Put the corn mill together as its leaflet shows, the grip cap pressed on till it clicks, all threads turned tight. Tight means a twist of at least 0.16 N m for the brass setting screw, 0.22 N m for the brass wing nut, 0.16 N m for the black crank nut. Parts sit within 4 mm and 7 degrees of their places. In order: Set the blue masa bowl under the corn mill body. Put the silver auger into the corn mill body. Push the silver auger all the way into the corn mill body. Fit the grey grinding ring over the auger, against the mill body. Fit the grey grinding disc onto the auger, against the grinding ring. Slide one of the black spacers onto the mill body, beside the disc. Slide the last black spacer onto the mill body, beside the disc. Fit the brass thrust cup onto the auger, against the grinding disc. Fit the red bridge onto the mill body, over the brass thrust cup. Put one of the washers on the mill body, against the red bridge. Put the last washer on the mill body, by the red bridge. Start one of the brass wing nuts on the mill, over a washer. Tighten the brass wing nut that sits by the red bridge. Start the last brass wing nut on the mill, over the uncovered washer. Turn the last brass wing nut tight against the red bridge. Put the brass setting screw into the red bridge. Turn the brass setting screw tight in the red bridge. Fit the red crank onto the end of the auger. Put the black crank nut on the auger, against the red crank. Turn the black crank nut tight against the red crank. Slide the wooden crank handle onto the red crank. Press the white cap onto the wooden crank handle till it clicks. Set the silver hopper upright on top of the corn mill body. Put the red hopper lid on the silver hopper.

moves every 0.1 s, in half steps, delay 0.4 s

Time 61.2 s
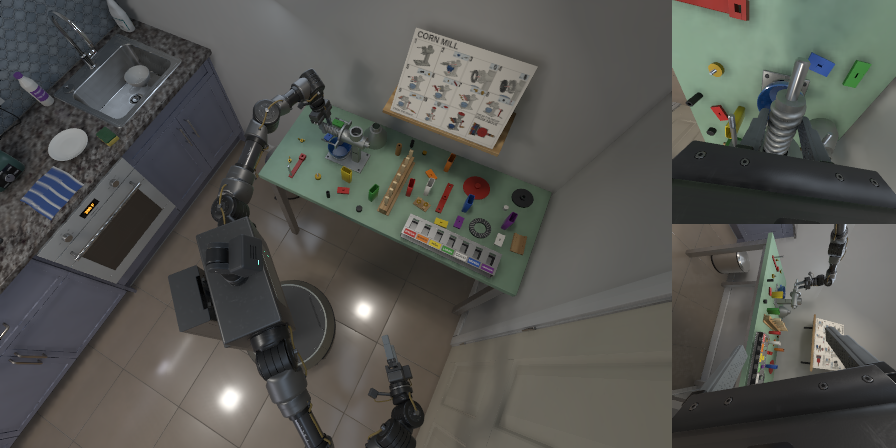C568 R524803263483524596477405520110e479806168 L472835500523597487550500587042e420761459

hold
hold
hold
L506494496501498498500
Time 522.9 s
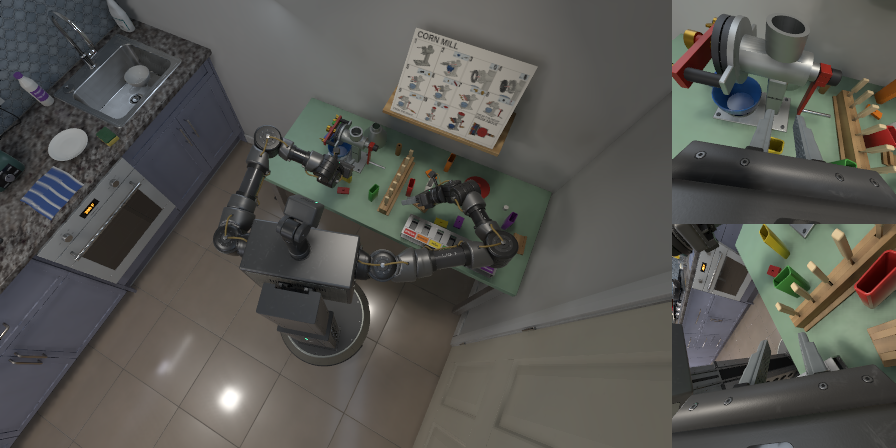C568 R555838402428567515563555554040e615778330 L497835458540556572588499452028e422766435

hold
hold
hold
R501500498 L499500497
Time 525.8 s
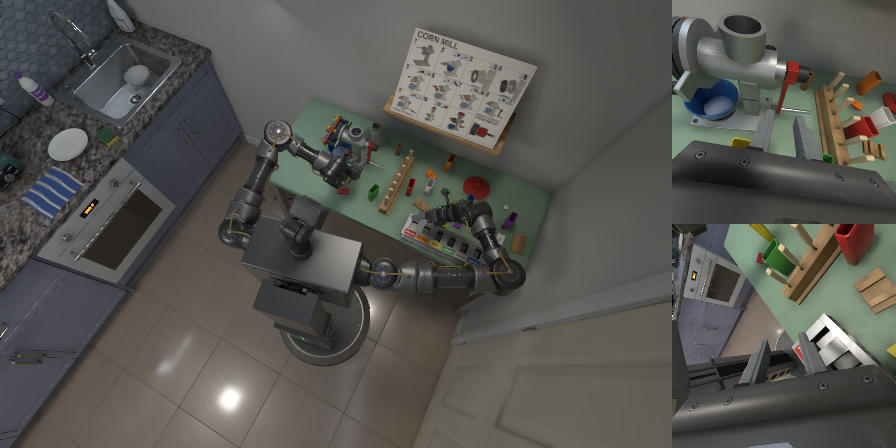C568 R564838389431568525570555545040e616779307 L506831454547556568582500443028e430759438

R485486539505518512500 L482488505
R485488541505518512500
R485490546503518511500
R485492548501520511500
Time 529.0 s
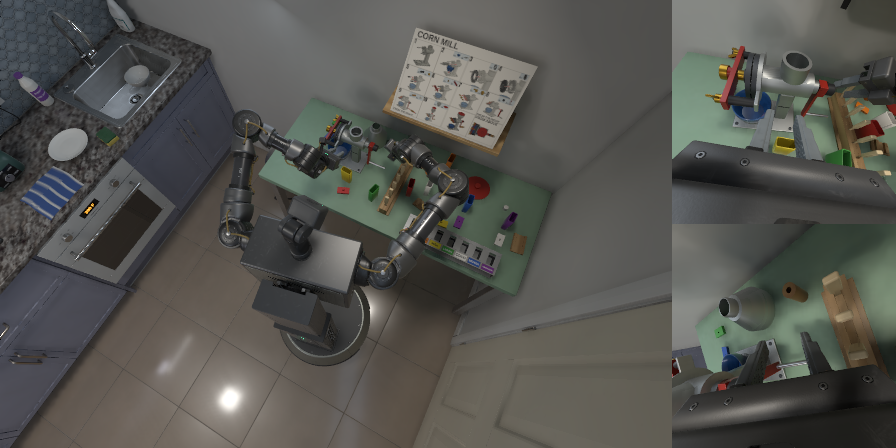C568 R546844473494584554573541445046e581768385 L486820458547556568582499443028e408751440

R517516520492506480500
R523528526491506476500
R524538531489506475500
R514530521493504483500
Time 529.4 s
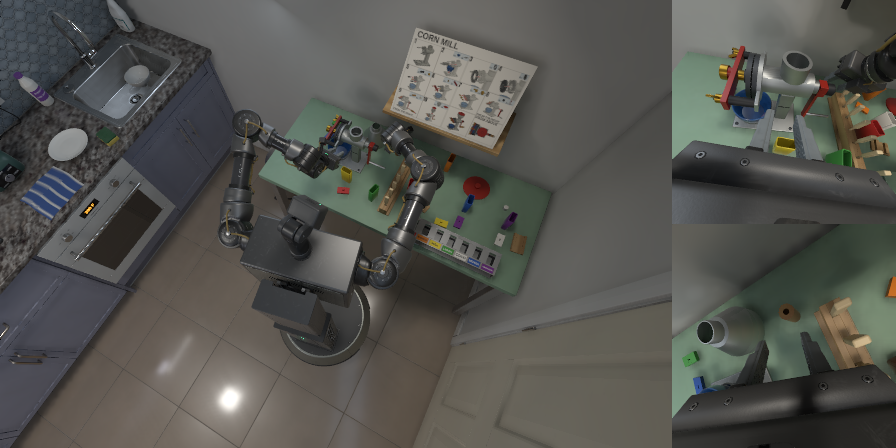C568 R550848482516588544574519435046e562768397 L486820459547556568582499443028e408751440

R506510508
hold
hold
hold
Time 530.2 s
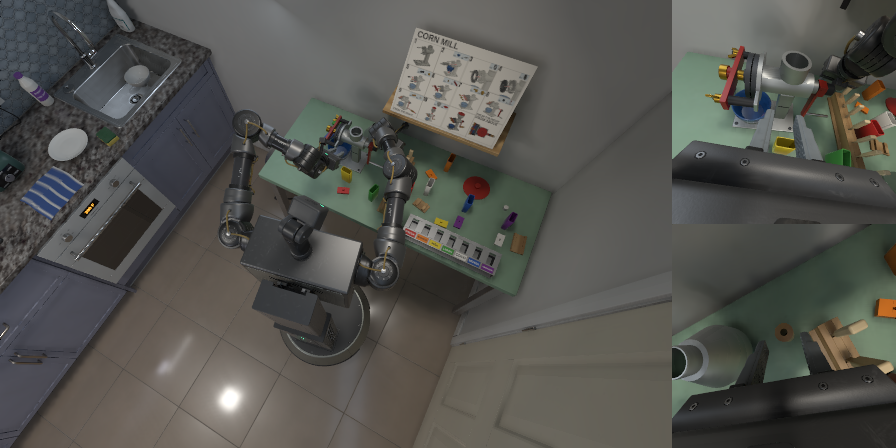C568 R555855488534587536572500431046e542777405 L486820458547556568582499443028e408751440

hold
hold
hold
R509514505
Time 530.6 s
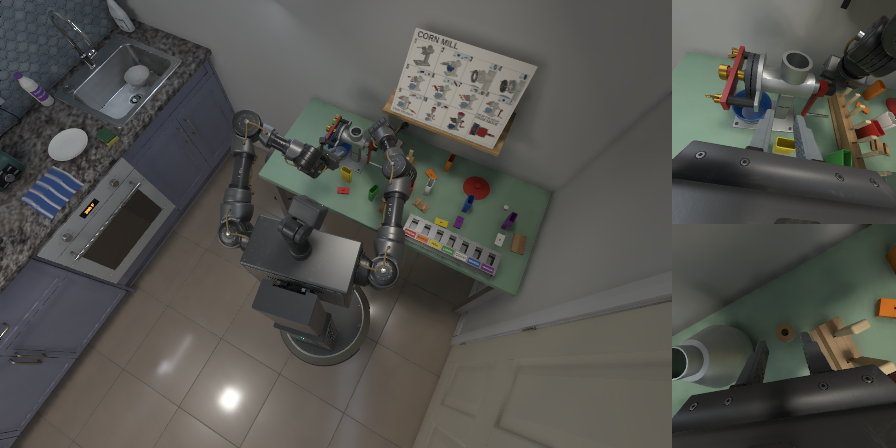C568 R555855488534587536572500431046e541777406 L486820459547556568582499443028e407751441

R518530510501502498500
R520542515
R516540516
R511528512
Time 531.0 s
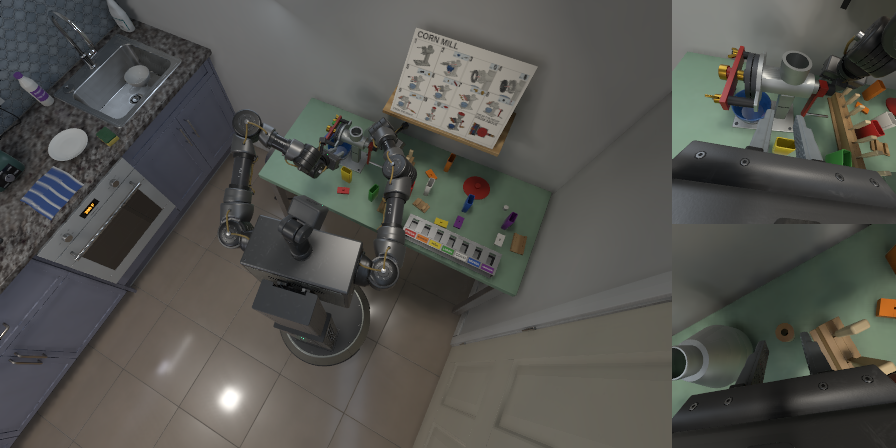C568 R555855488534587536572500431046e541777406 L486820459547556568582499443028e408751441

R504512506
hold
hold
R500498500500500500460
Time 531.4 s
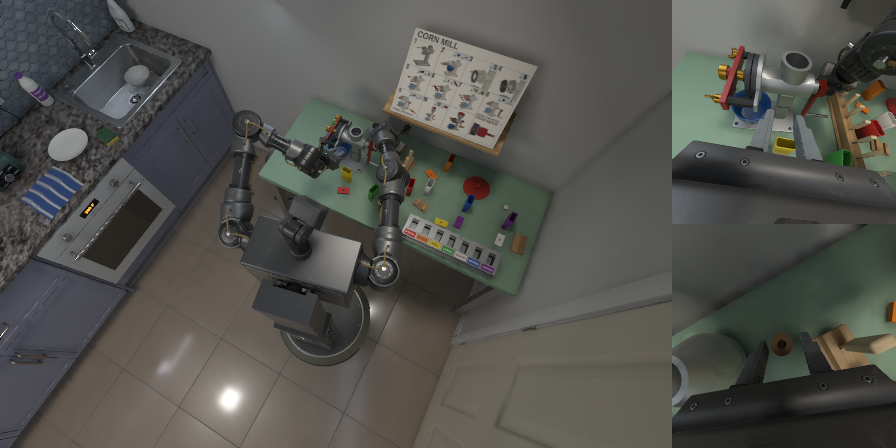C568 R559863491535587536571500430046e536786407 L486820459547556568582499443028e408751441

R499500502500500500460
R500500500500498500460
R498500499500498500468
R500498500500500500500
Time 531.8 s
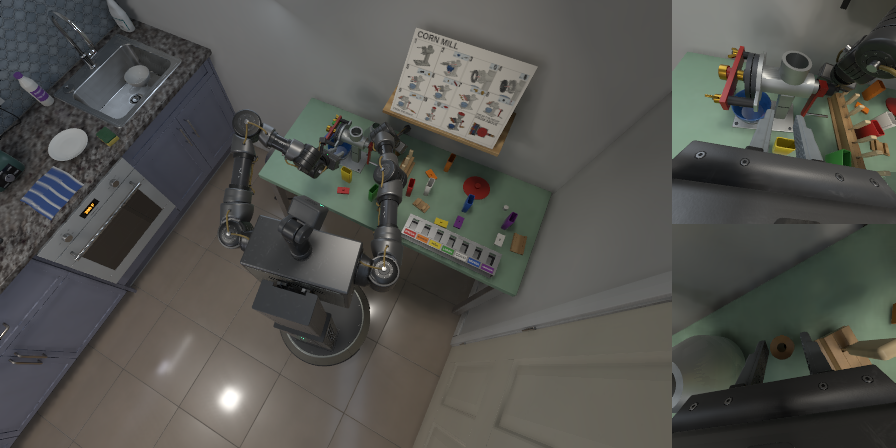C568 R559864491535587536571500430046e534788407 L486820459547556568582499443028e408751441

R500500500
R500496500
R500480500
R500464500
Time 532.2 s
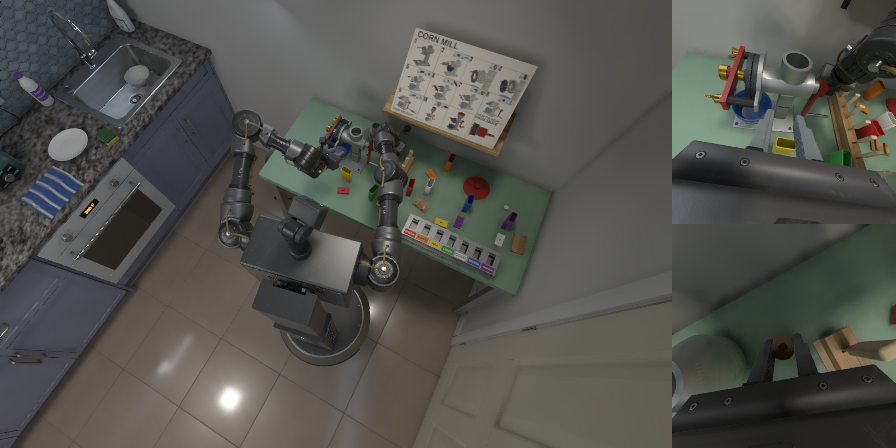C568 R559864491535587536572500431026e535788407 L486820459547556568582499443028e407751441

R501470498
hold
hold
hold
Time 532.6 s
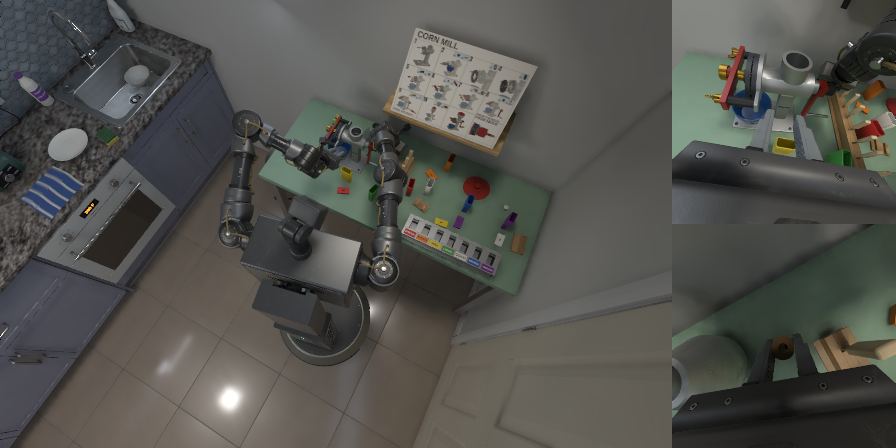C568 R559861492535586536572500430026e534787407 L486820459547556568582499443028e408751441

R496490486506504506500 L523522501503498499500
R488472473515508513500 L544542501505496497500
R486458466523510520500 L565558502508494496500e589548497
R484460457523512526500 L577558508510494495500e593554492
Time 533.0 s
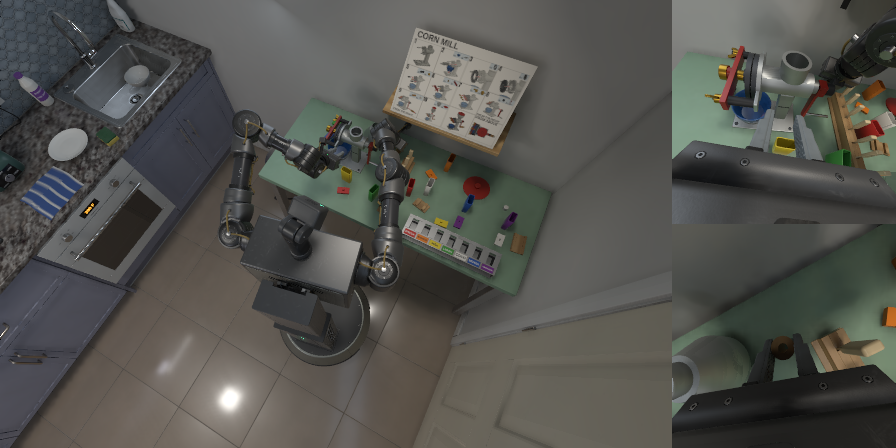C568 R559859491535587536572500430026e536784407 L486820459547556568582499443028e408751441

R481462450521512532500e618476448 L584560514510494495500e590562489
R479462449518512535500 L584560519510492495500e587570484
R482464452516514537500 L582558525510492495500e576562478
R486466453513514538500 L576554539508494494500e558550483
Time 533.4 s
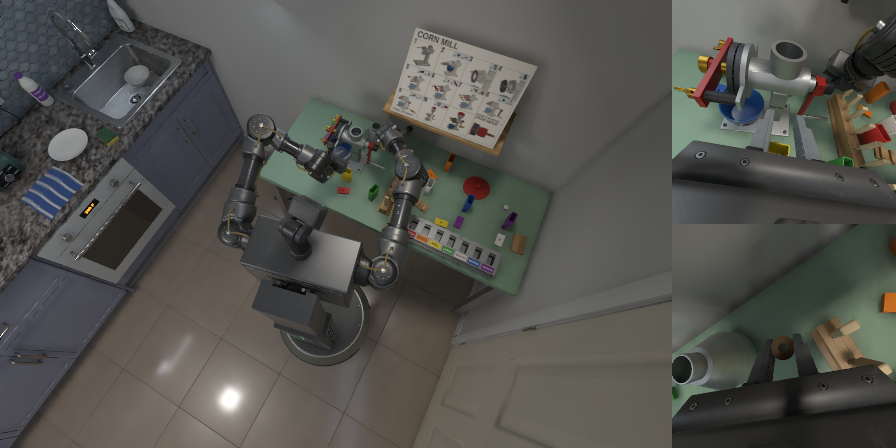C568 R557854486529585543567514427026e552776403 L495829459546553571584500446028e418757441

R488468454510512541500 L557542544508496496500
R487470456506512540500 L528522530
R489472456504512541500
R488472458504512541500
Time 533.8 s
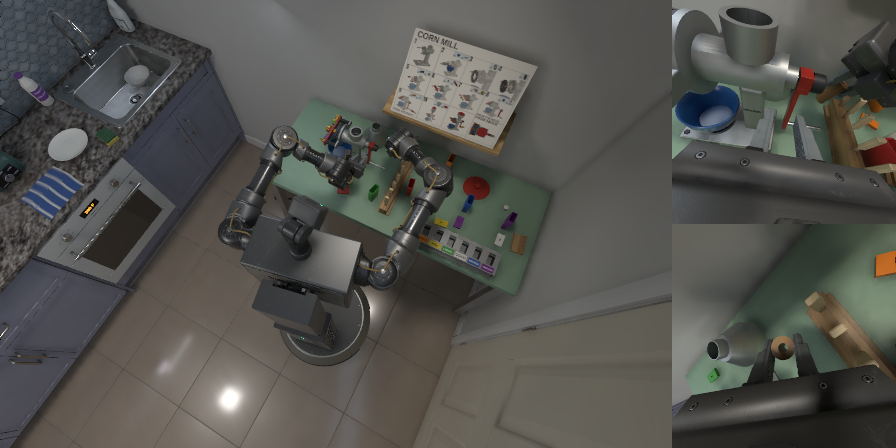C568 R553846476514584552554538425026e573772392 L513841464544546577587500450028e435770437

R490474459502512540500
R494476460499512542500
R496480461497510541500
R494482460497510541500
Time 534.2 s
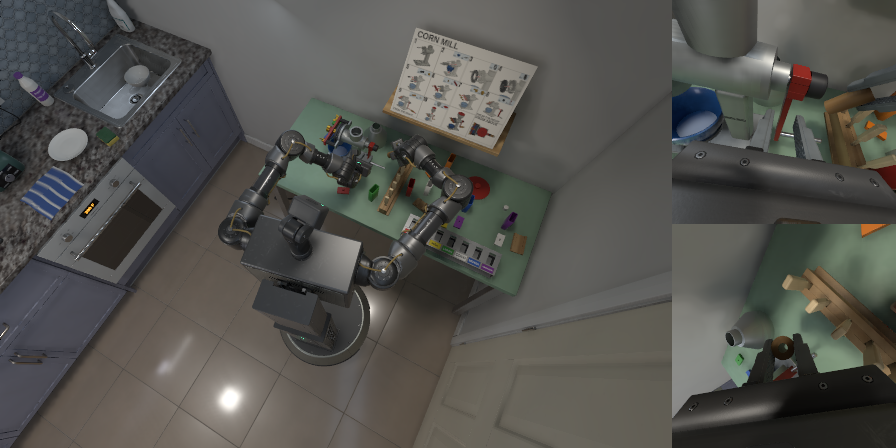C568 R551840468495583556534554423026e587773380 L518845469544544579587500451028e441774435

R491480461498510539500
R493484462495510541500
R493486462495508541500
R493490462493508542500 L500500500
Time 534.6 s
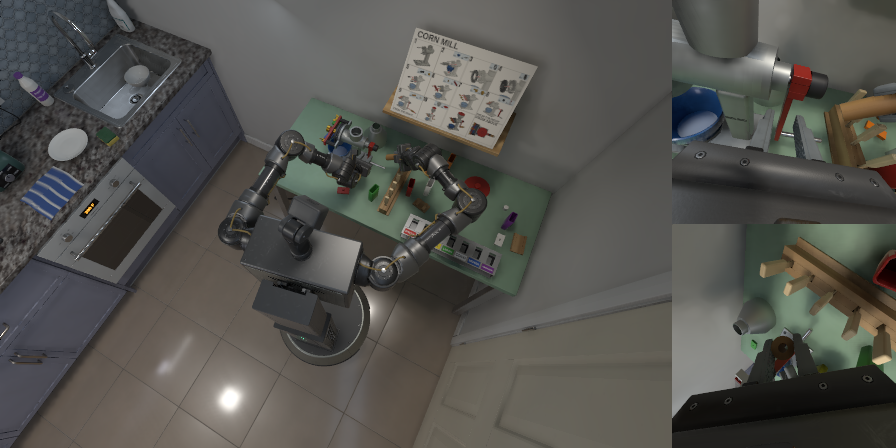C568 R549836459477579557511561421026e597777369 L518845469544544579587500451028e440774435

R493492464493508540500e526520452
R493494464493508540500
R491496463492508539500
R490496465491508541500
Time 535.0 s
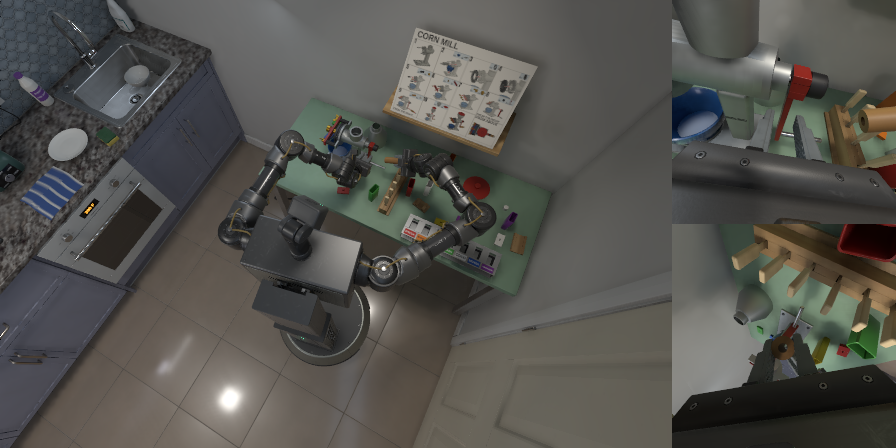C568 R548833452459571557489558420026e604782359 L518845469544544579587500451028e440774436

R490500465491506541500
R490504465491506541500
R482512458493504535500
R466526449495502522500
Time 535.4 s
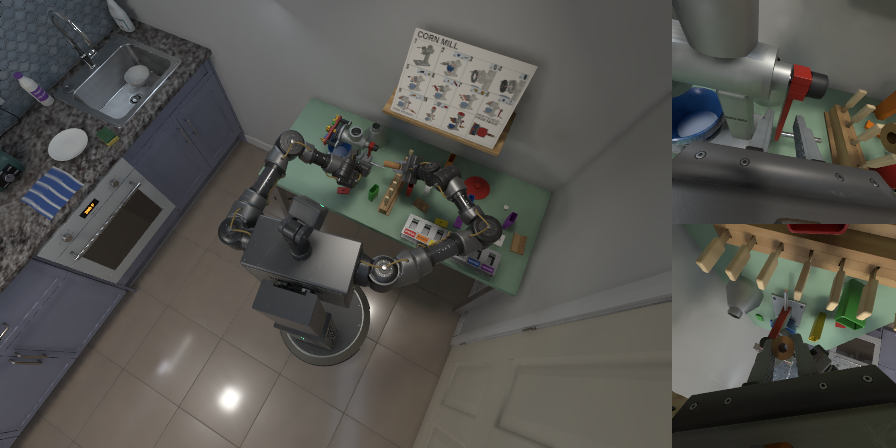C568 R546831444444561557469548418026e609787348 L518845469544544579587500451028e440774436

R460532449
R471522467
R489508488
R498502499500500500500
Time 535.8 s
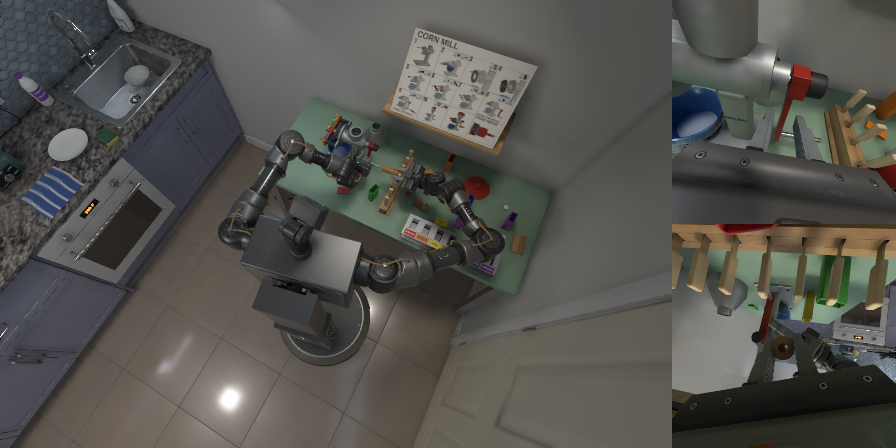C568 R543833437432548556455533417026e611793339 L518845469544544579587500451028e440774436

hold
L500500500
L504506508
L508514515501498498500
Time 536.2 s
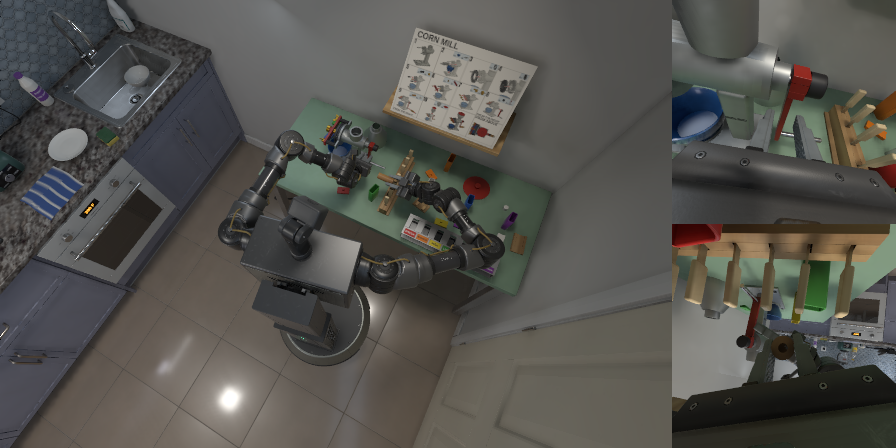C568 R538837431432547556454532417026e612796335 L518845469544544579587500451028e440774436

L511518525
L514516528
L512510521
L508506509
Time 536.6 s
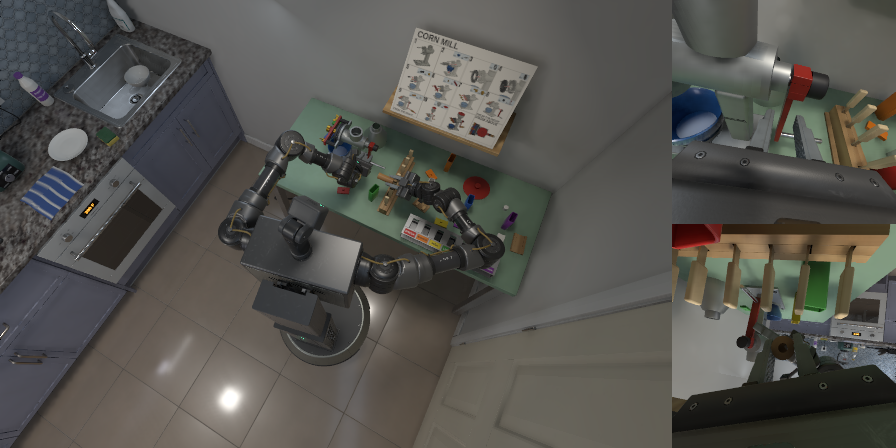C568 R538837431432547556454532417026e612797335 L519846470544543579587500451028e440775435

hold
hold
L498500499498500499479
hold
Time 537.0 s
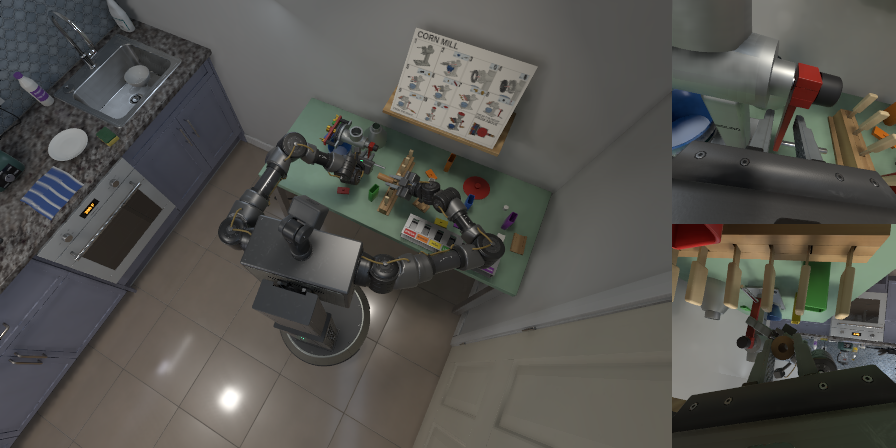C568 R538837431432547556454532417026e612797335 L521849474543543579588500452028e442777435

L500500500500500500500
L500500500
hold
hold
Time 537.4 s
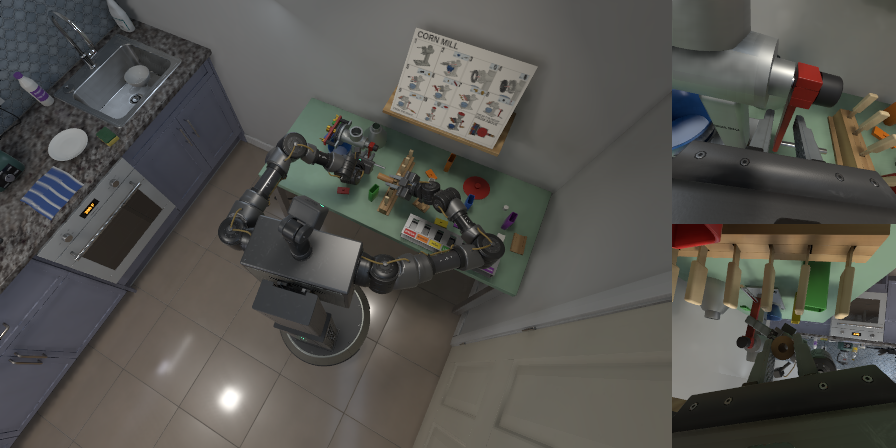C568 R538837431432547556454532417026e612797335 L521849475543543579588499452026e442777435

R500500500
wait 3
L494498492491500503500
L489496482482500509500
L485494476479500512500
L485490474480500510500
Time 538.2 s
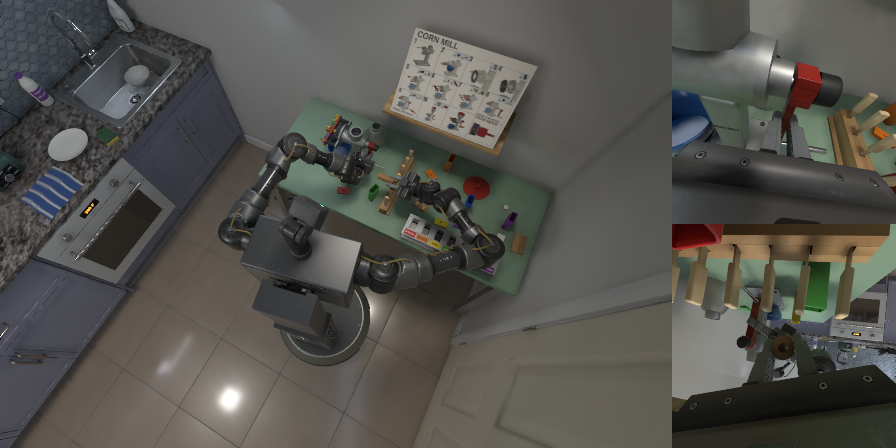C568 R539837431432547556454532417026e612797335 L521849474543543579588500452009e442777435

L485488476480500510500
L487486477480500510500
L487484477480500510500
L487482477480498510500
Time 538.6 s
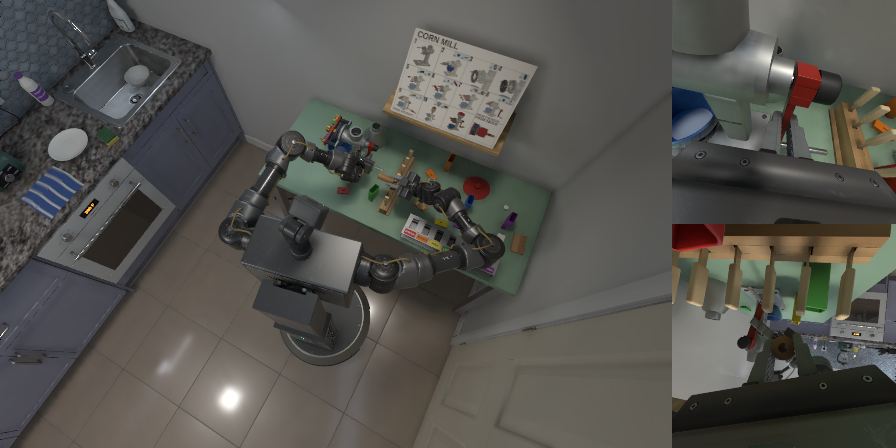C568 R539837431432547556454532417026e612797335 L520849472541553574588500452009e441775435

L486478479480498510500
L488476479480498508500
L489474482480500508500
L490472484480500510500
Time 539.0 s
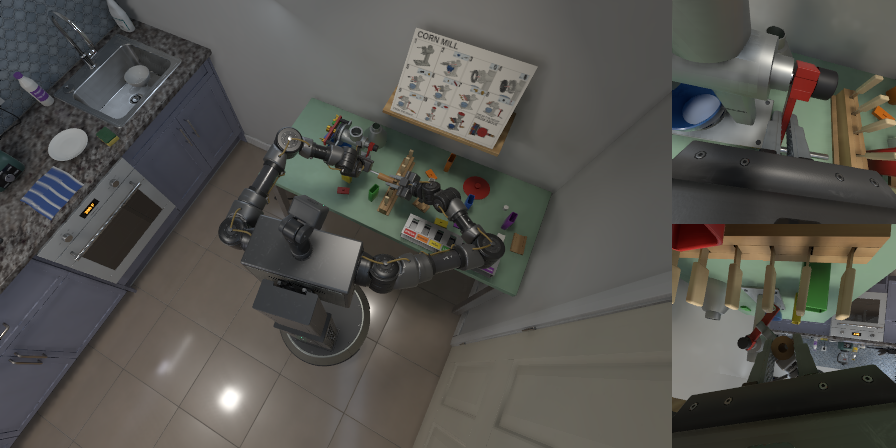C568 R539837431432547556454532417026e612797335 L518847468536567565587500451009e439771436

L492472487480498510500e505470491
L491470489482498511500
L492466491482498509500
L494468494482500509500
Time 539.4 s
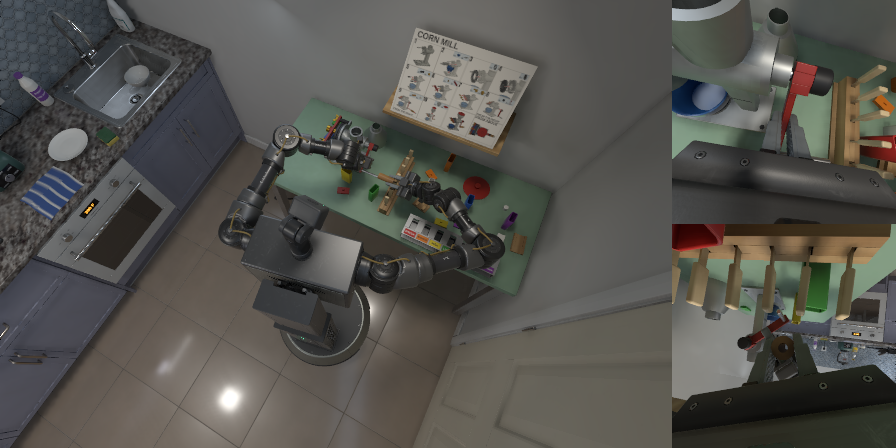C568 R539837431432547556454532417026e612797335 L516844464530578554587499452009e438766435

L497476497
L498488499497498501500
hold
L498494499
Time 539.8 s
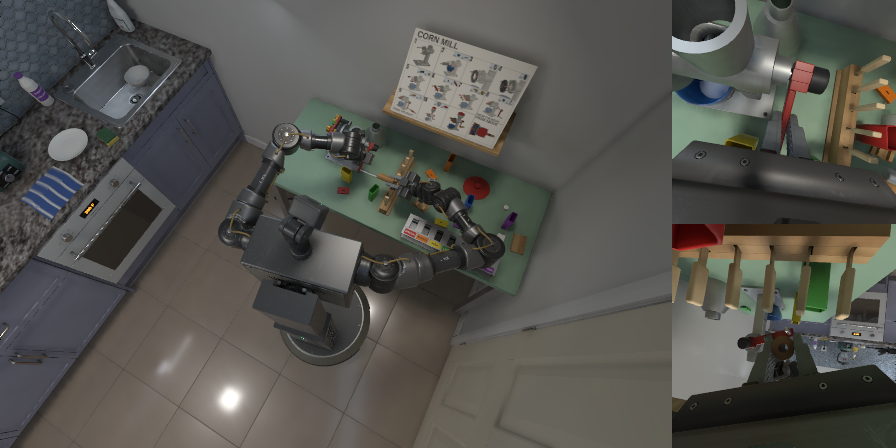C568 R539837431432547556454532417026e612796335 L515839462524588541588499452009e440761434

hold
R498500499503500497500
R499506502508500494500
R499510504511500493500
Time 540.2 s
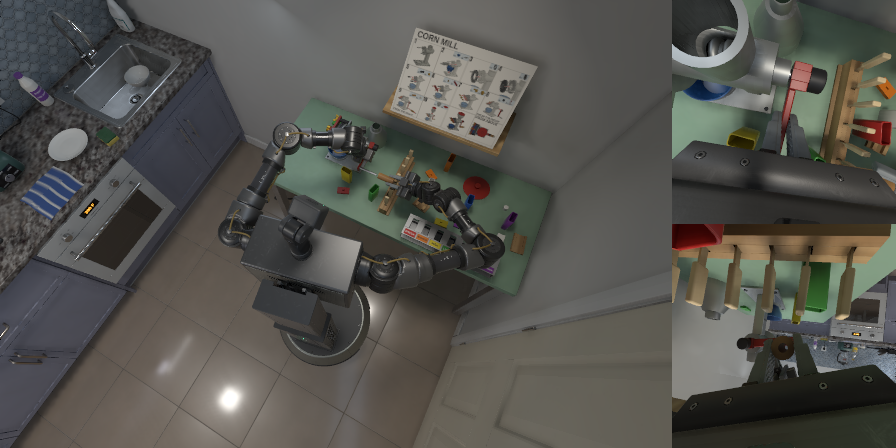C568 R539837431432547556454532417026e612796335 L514837462521591536588499452009e441760433

R498510506511498491500
R496506505511498493500
R499504502506500496500
hold
hold
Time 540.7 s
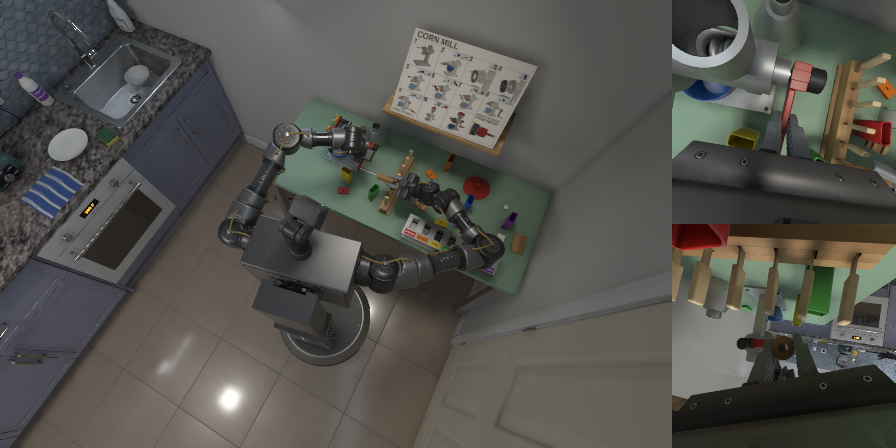C568 R539838432433547558455537419026e612797335 L514837462521591536588499452009e441760433

hold
R498498499
hold
R496496499
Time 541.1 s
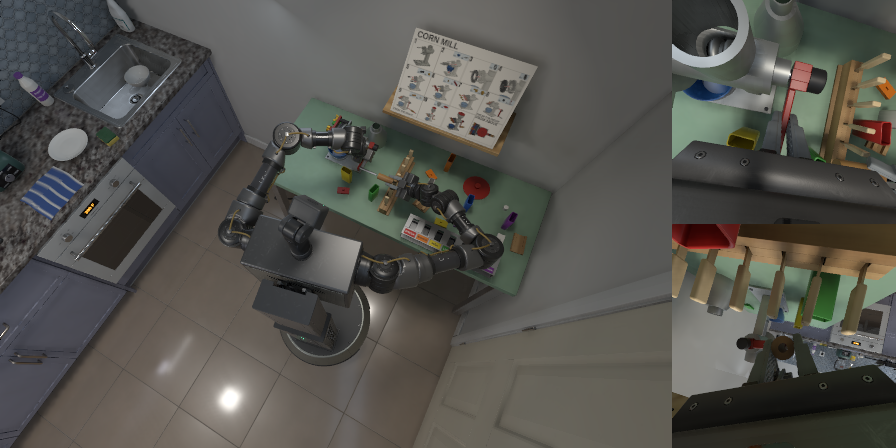C568 R539840433434547560457542420026e612798335 L514837462521591536588499452009e441760433

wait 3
R493498502
R486500504
hold
R494500500
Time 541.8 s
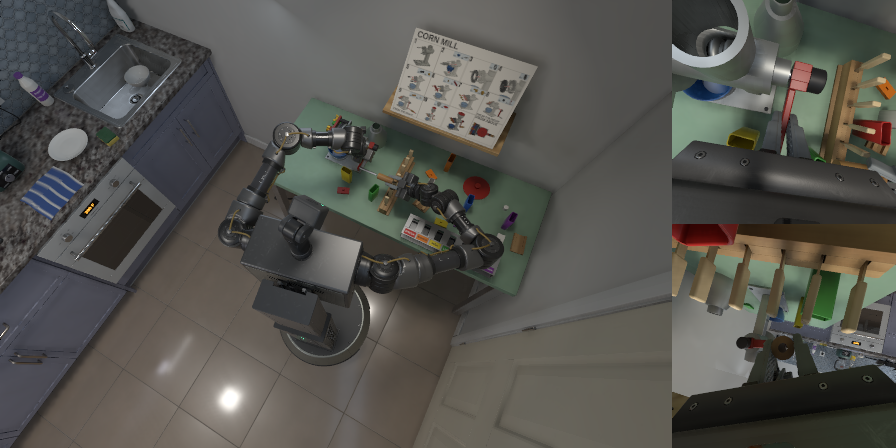C568 R538839433434546560457542420026e612798335 L514837462521591536588499452009e441760433

R498498499
R498498499500498500500
hold
hold
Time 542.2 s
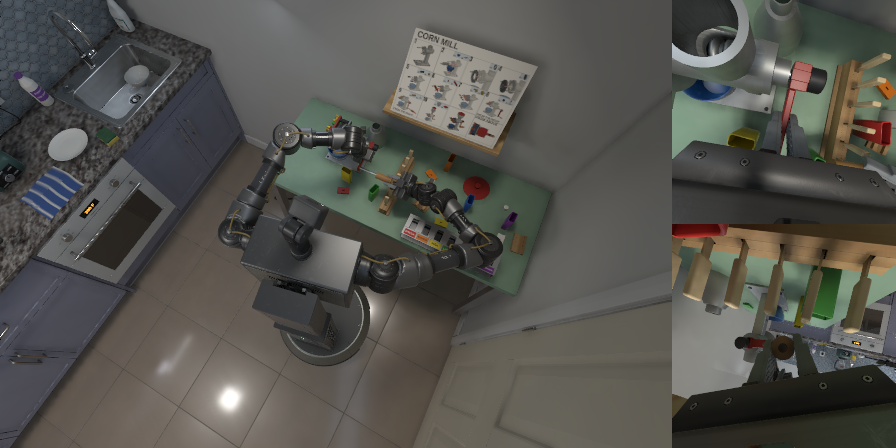C568 R537839433434546560457542420026e611798336 L514837462521591536588499452009e441760433

hold
R478500510
R458500520
R445500526e485506548
R445500526
